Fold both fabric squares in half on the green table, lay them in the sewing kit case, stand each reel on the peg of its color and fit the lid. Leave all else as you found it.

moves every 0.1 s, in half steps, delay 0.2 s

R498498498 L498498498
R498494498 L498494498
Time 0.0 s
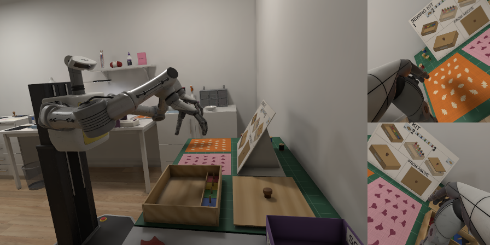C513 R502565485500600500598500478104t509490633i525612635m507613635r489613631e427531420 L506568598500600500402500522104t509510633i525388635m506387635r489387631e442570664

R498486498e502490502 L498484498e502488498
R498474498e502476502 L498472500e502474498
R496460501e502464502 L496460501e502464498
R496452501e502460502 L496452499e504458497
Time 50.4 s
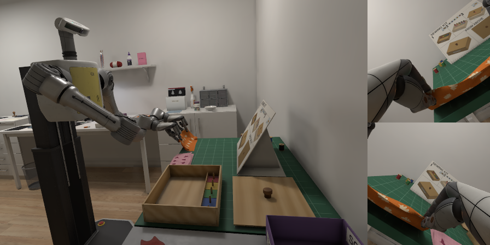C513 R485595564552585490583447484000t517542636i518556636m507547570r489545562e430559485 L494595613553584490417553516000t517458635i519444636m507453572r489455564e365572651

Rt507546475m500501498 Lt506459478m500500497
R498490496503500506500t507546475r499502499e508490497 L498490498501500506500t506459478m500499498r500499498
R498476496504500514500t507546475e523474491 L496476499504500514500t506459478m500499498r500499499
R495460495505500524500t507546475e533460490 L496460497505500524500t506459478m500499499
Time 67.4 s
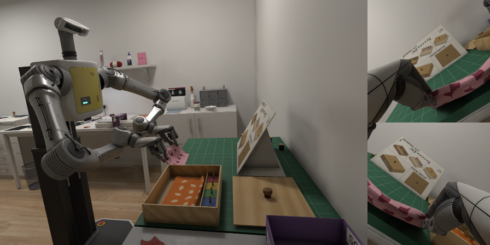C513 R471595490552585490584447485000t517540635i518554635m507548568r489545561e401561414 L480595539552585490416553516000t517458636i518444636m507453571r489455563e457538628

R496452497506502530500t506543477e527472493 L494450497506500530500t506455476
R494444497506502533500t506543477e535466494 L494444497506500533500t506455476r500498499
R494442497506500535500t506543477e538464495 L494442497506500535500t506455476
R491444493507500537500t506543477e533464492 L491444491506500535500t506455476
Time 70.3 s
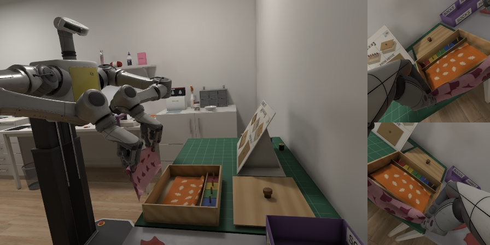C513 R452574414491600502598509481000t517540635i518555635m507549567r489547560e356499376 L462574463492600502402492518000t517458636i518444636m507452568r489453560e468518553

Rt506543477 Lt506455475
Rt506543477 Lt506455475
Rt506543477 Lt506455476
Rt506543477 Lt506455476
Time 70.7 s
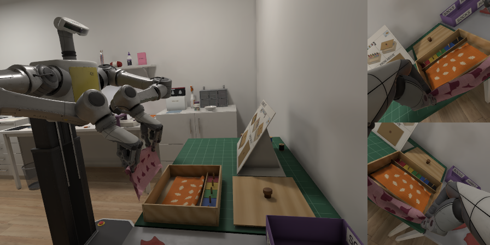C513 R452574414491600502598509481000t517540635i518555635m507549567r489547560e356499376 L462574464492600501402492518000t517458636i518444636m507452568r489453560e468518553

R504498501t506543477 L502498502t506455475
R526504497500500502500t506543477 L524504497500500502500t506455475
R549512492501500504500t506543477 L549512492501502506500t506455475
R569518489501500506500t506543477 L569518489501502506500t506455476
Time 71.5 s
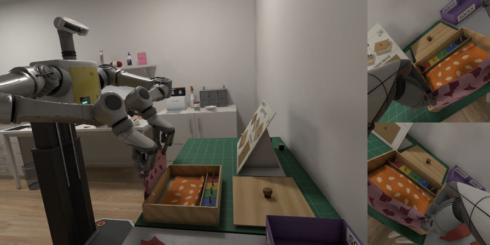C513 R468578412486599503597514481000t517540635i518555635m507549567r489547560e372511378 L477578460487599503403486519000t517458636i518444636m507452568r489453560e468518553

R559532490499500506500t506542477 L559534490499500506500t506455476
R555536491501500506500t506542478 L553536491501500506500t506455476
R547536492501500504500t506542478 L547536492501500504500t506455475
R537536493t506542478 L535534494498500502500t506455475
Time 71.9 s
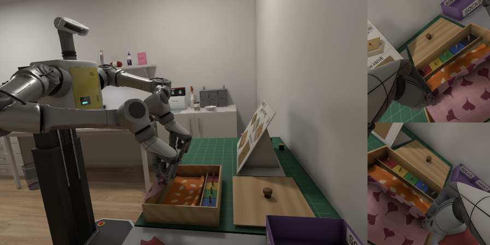C513 R482586409481598504596520482000t517540635i518555635m507549567r489547560e385519382 L491586458481598504404481519000t517458636i518444636m507452568r489453560e466520550

R530534494t506542478 L528534496t506455475
R526534497t506542478 L522536499t506455475
R524534497t506542478 L522536499t506455475
R522534497t506542478e527520519 L520534497t506455475e482512472
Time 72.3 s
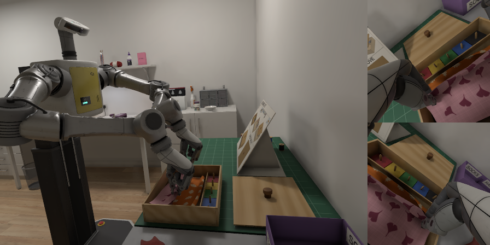C513 R490594407479598504596521482000t517540635i518555635m507549567r489547560e392525386 L499594456479598504404478519000t517458636i518444636m507452568r489453560e463523546

R518530498t506542478 L516530500t506455476e486502471
R510516501t506542478 L508514501t506455476
Rt506542478 Lt506455475
Rt506542478 Lt506455475
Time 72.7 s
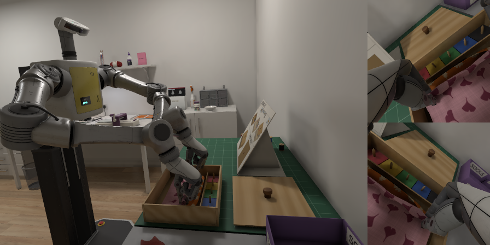C513 R495601406479598504596521482000t517540635i518555635m507549567r489547560e395528389 L503601456479598504404478519000t517458636i518444636m507452568r489453560e460524542

Rt506542478 L496498502t506455475
Rt506542478 Lt506455475
Rt506542478 L498498502t506455476
Rt506542478 Lt506455476
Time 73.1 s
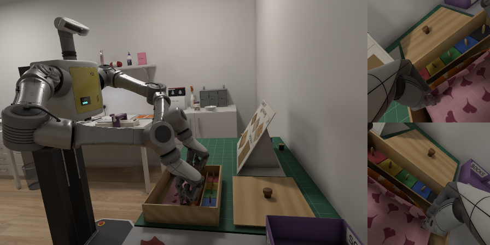C513 R495601406480598504596521482000t517540635i518555635m507549567r489547560e395528389 L503601456479598504404479519000t517458636i518444636m507452568r489453560e460525542

R500496502501500504500t506542478 L502498502502500504500t506455475
R504496499502500512500t506542478 L508498501503500512500t506455475e481488464
R508498499502500518500t506542478 L512496500504500518500t506455475e474484451
R510498499503500520500t506542478 L514496500502500518500t506455475e466488442
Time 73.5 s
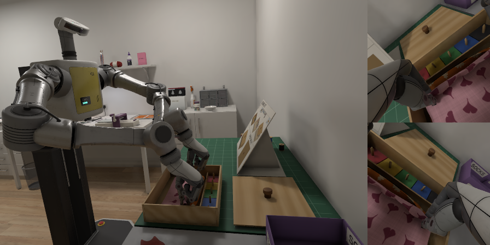C513 R495601406478597504596523482000t517540635i518555635m507549567r489547560e398528390 L504601455477597505405477519000t517458636i518444636m507452568r489453560e459523539

R510494501502500514500t505537481i508464478m500499501r500499501 L508494499502500514500t505460480i507537478m500500501r500501501e463490448
R506490501501500506500t502519492i503484492m500499506r500498505 L504492501t502481491i503517491m500501506r500502505e475490465
R502492502t499498498i499507499m500499507r500497508 L502490504t499503498i498491500r500502507e485492478
R504492501t498492500i498514500m500498509r500500507 L501490504t498510499i497487500m500502509r500503508e488494481
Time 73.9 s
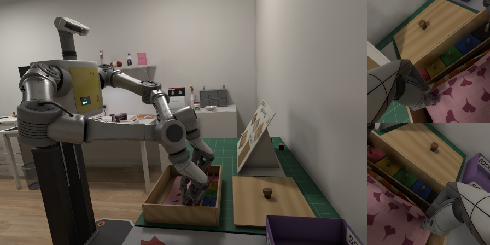C513 R497601406466594506592534482000t517540635i518555635m507548568r489546561e404526393 L507601455466594507408465518000t517458636i518444636m507452568r489454561e454520531

R504492501t498489501i498515500m500498505r500499506 L501492504t498512500i496486500m500500508r500501507e484496482
R504492501t499492501i499510501m500499504 L502492504t498508500i498492500
R504490501500500498500t500498500i500503500m500501502 L502490504499500496500i500498500r500500502
R502486502499500494500 L499486504499500492500
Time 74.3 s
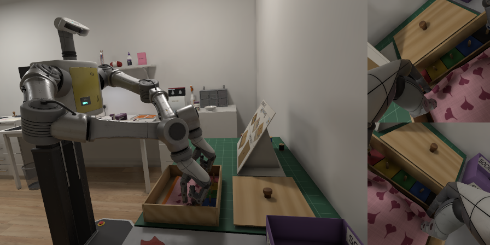C513 R498600406466594506592534482009t516532634i516569635m507546578r489544570e405526393 L508600454466594507408465518009t516468634i516431635m507453579r489457571e453519529

R500472502498500488500i500499500m500501501 L499470506497500488500t500499500
R499454504496500484500 L497452506496500486500
R496438502496500482500 L495438509496500484500
R494432501496500482500 L495432511496500482500
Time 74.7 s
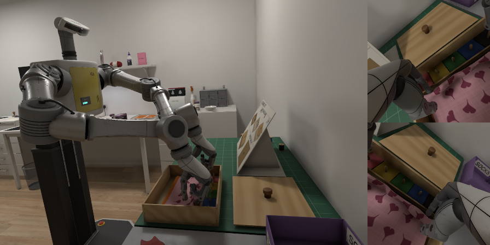C513 R499596405472596506594529482010t516532634i517570635m507547580r489543571e402524391 L509596454472596506406472518011t516468634i517431636m507453580r489457572e459515536

R490436499498500484500 L499438524496502484500
R486446498498498486500 L503450540497504488500t500501500
R479460495499496490500 L510468565497508492500t499504500i499496500
R473472491499494494500 L515482589498512496500t499508500i500493500
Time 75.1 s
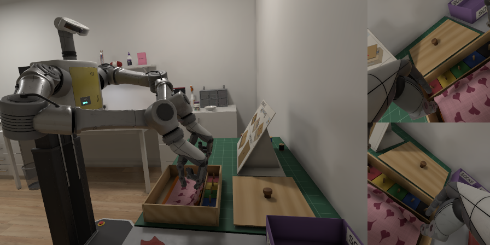C513 R499583405484599503597516482010t516532634i517569635m507547580r489543571e394519386 L509583457485599503403484520010t516468634i517431636m507453580r489457572e468506548

R468478490500494498500e470476484 L517490605498516498500t499510500i500490500
R464480488500494498500 L518492611498516500500i500492500
R464480486502494498500 L518494611500514500500
R464482486502492498500 L518494611500514500500
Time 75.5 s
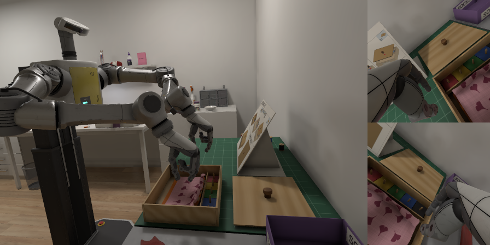C513 R493577403488599502598512485010t516532634i517569635m507547580r489543571e387514382 L513579476489599502405489529023t514477634i517422636m507453581r489457572e475503571

R464484486500492498500 L518494611500516498500e505488606
R466482488500494498500 L518494613498516498500e499484605
R466480488500494498500 L518494613498516500500e493484602
R466480488500494498500 L518494611500514500500e488484594
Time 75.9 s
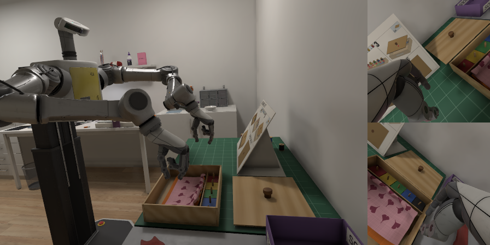C513 R486574399490600501599510491010t516532634i517569635m507547580r489543571e379509379 L517578499491600503409491540027t514479634i516419636m507453581r489457572e476500595

R464482486500494498500 L518494609500514498500e482486593
R464482486502492498500 L520492608498514498500e479484589
R466480486502494498500 L520492608498516498500e473482586
R464480488500494498500e487484496 L518492611498516498500e470478580
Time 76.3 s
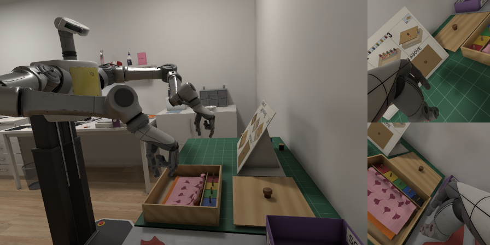C513 R479570396492600501600508496010t516532634i517569635m507547580r489543571e371503377 L521577522493600503413492549027t514479634i516419636m507453581r489457572e472497617

R464480488500494498500e471470496 L516494611498514500500e467474575
R464484488500492498500 L518494611500514500500e468472565
R466480486499492496500 L520490608500514498500e467472559
R464482488500494498500 L518494609500514498500e468472550
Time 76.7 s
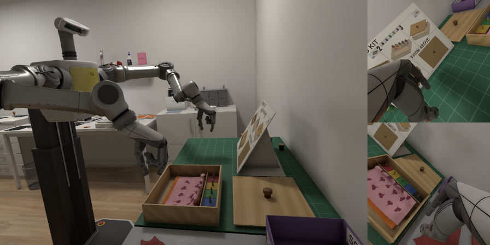C513 R472566393494600500600506500010t516532634i517569635m507547580r489543571e363495376 L525576545494600502419494559027t514479634i516419636m507453581r489457572e465491634

R464482486500494498500 L518496609498514498500e468472546
R466480486502494498500 L520492610498514498500e471468538
R466482488502494498500 L518492611498516498500e473466530
R464482488500494498500 L518494609500516498500e473476528
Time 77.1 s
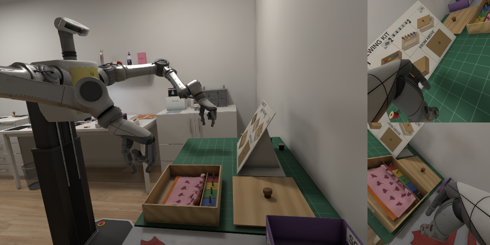C513 R465563390496600500600504506010t516532634i517569635m507547580r489543571e356487376 L529574568496600502426496567027t514479634i516419636m507453581r489457572e457485645

R466480486500494498500 L517492607500514498500e477496527
R466482486500492498500 L517492607500514498500e475510529
R464482488500492498500 L516494609500516498500e475522529
R466482488500494498500 L516494607500516498500e483534524
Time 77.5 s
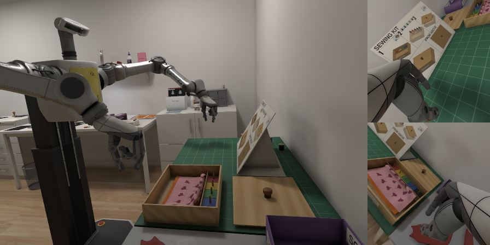C513 R458559387498600500599502510010t516532634i517569635m507547580r489543571e350478378 L534573591498600501434498575027t514479634i516419636m507453581r489457572e451483652

R470484488500494498500 L514494593500514498500e490530515
R475488491502496498500 L512494575500512498500e499524506
R483492494 L508494545
R492496497500498500500 L500498518
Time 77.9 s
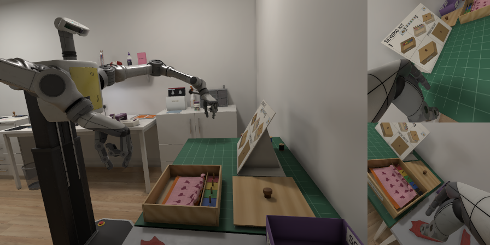C513 R452556384500600499599500515010t516532634i517569635m507547580r489543571e345470381 L537572612500600500442500582027t514479634i516419636m507453581r489457572e447488657

hold
hold
hold
hold
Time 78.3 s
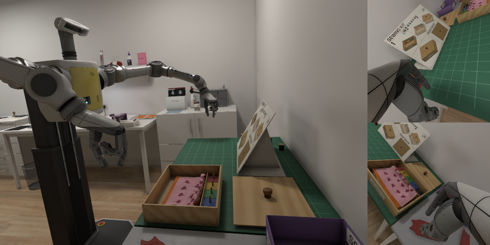C513 R451555383500600500599500516010t516532634i517569635m507547580r489543571e345470381 L538572616500600500444500583027t514479634i516419636m507453581r489457572e447489657

R498500502 L498500500
R498510500e504518498 L498510500e505518495
R498528500e504534498 L498528500e505534495
R498542500e504548498 L498542500e505546495
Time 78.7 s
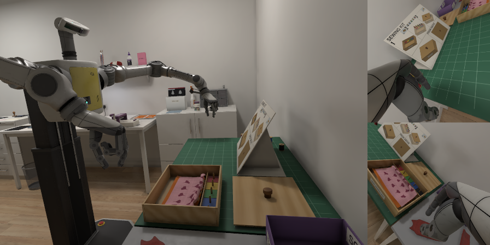C513 R451556383500600500599500516010t516532634i517569635m507547580r489543571e345470381 L538573616500600500444500583027t514479634i516419636m507453581r489457572e447490657

R498546500e504552498 L498546500e505550495
R498544500e502552498 L498544502e503550496
R498532500e502544500 L498532502e504542498
R496516501 L498516500
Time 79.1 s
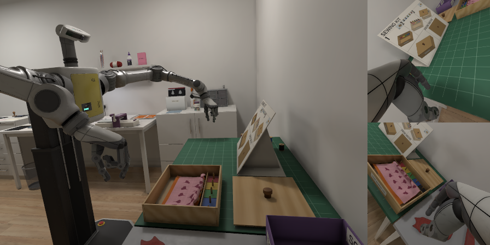C513 R451566383500600500599500516010t516532634i517569635m507547580r489543571e345480381 L538583616500600500444500583027t514479634i516419636m507453581r489457572e447499657

L496502501
R498498502
hold
hold
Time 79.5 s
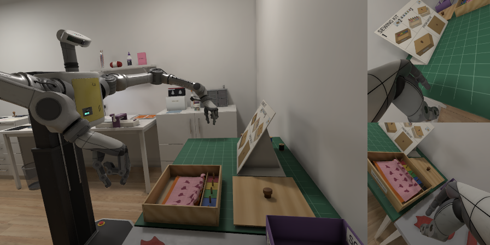C513 R451568383500600500599500516010t516532634i517569635m507547580r489543571e345482381 L538585616500600500444500583027t514479634i516419636m507453581r489457572e447502657

hold
B504499500
L498498500 B513497500
B525494500
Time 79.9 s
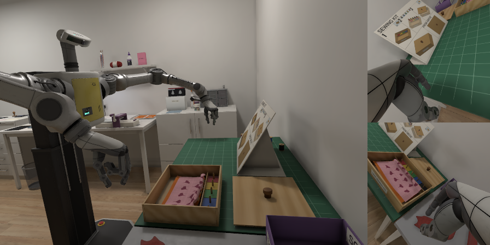C513 R451568383500600500599500516010t516532634i517569635m507547580r489543571e345483381 L538585616500600500444500583027t514479634i516419636m507453581r489457572e447502657

B535491500
B543489500
B549488500
B552487499
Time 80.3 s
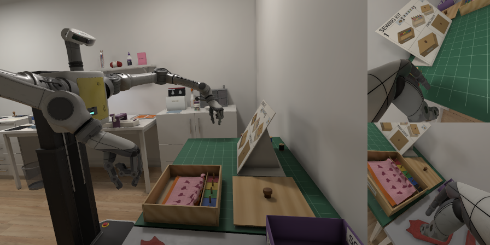C513 R464569377500600500599500516010t516532634i517569635m507547580r489543571e359483375 L551585610500600500444500583027t514479634i516419636m507453581r489457572e461502650

B552487499
B551487500
B548488500
B541490500
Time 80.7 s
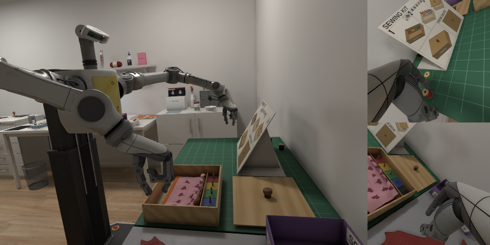C513 R485568368500600500599500516010t516532634i517569635m507547580r489543571e379483365 L572585600500600500444500583027t514479634i516419636m507453581r489457572e481502641

B532492500
B522495500
B511497500
hold
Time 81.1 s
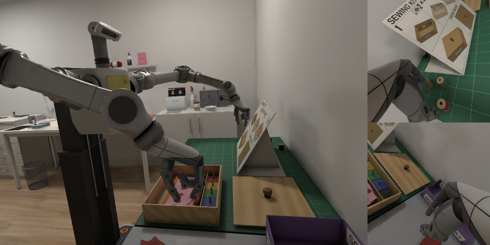C513 R498569361500600500599500516010t516532634i517569635m507547580r489543571e392482359 L586585594500600500444500583027t514479634i516419636m507453581r489457572e494501635

hold
hold
hold
hold
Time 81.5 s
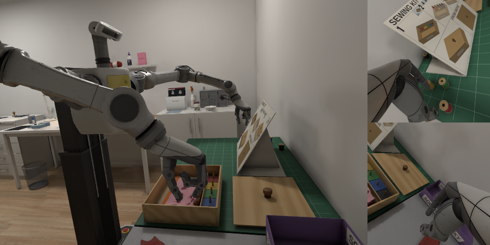C513 R498568361500600500599500516010t516532634i517569635m507547580r489543571e393482359 L585584594500600500444500583027t514479634i516419636m507453581r489457572e495501635

hold
hold
hold
hold
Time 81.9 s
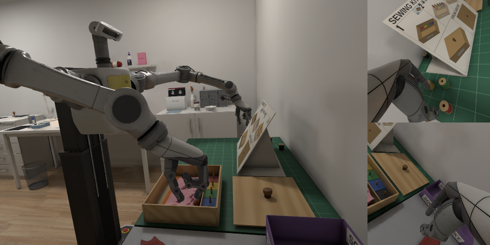C513 R499568361500600500599500516010t516532634i517569635m507547580r489543571e393483359 L586585594500600500444500583027t514479634i516419636m507453581r489457572e495502635

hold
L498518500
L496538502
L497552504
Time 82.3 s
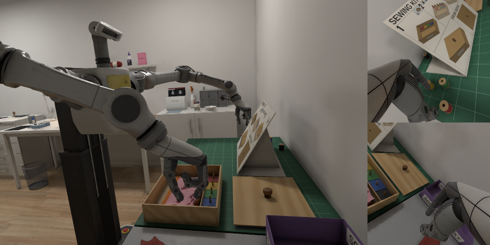C513 R499568361500600500599500516010t516532634i517569635m507547580r489543571e393483359 L586586594500600500444500583027t514479634i516419636m507453581r489457572e495502634

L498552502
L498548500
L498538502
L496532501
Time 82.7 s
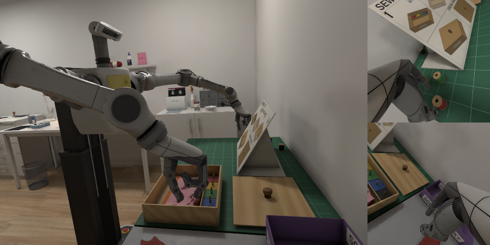C513 R499568361500600500599500516010t516532634i517569635m507547580r489543571e393483359 L586597594500600500444500583027t514479634i516419636m507453581r489457572e497509633

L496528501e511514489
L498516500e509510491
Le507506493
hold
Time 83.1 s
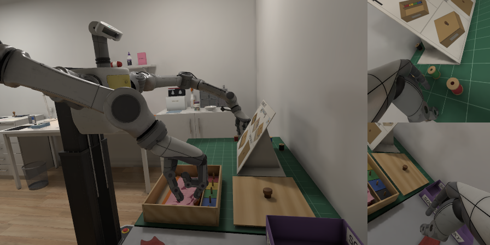C513 R499568361500600500599500516010t516532634i517569635m507547580r489543571e393483359 L586603594500600500444500583027t514479634i516419636m507453581r489457572e498512632

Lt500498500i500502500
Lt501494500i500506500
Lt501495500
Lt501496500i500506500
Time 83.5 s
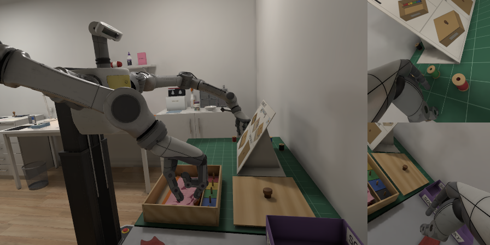C513 R499568361500600500599500516010t516532634i517569635m507547580r489543571e393483359 L586603594500600500444500583023t514477634i516421636m507453580r489457572e498512632

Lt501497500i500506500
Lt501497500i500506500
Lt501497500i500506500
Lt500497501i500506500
